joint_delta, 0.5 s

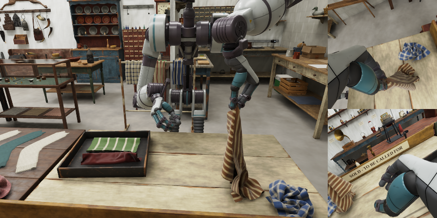R joints 8 16 -16 132 7 -56 77, 576 -54 971, 42 73 -53, 87 -50 0, 36, tips 21 30 153, 30 86 154, 6 87 154. L joints 131 28 -127 87 110 -85 161, 752 172 1135, 14 -31 -94, 37 -87 34, 0, tips 22 -55 153, 29 -70 157, 6 -58 154. Torso joints 534. Base. Camera 1499 11 1402, -93 -11 -36, -11 99 -2

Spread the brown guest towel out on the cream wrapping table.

R500500500500499499500501t500500500i500501499m500500500 L512509495599497528580500t502477490i500524491m500506496 B500500500
